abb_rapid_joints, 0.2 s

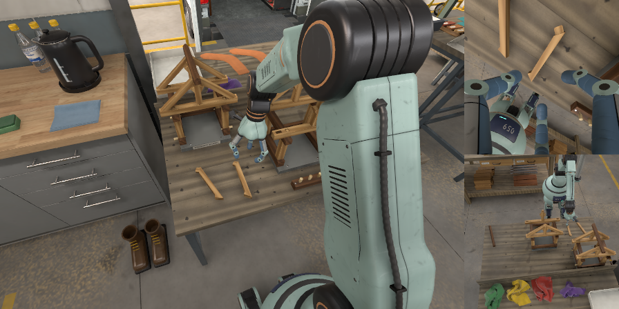R joints 4 30 99 11 53 78, 462 1 935, -14 15 -98, 0 -99 -15, 63, tips 0 -40 146, 34 20 146, -34 20 146. Torso joints 283. Base. Head -17 53. Camera 43 188 1526, 58 -18 -80, -30 -96 0
MoveAbsJ [4.2,29.7,99.3,10.9,53.0,77.9], vmax, fine, tool0;
g_MoveTo 63.5;
Set_thumb [0.0,-39.9,146.4];
Set_index [34.2,20.2,146.1];
Set_middle [-34.0,20.3,146.2];
Set_torso [282.8];
Set_base [0.0,0.0,0.0];
Set_head [-17.2,52.7];

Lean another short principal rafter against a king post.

MoveAbsJ [0.3,32.7,103.2,4.3,39.8,86.7], vmax, fine, tool0;
g_MoveTo 63.9;
Set_thumb [0.0,-40.8,146.1];
Set_index [34.4,20.3,146.1];
Set_middle [-34.0,20.1,145.6];
Set_base [0.2,-0.3,0.0];
Set_head [-17.1,52.7];
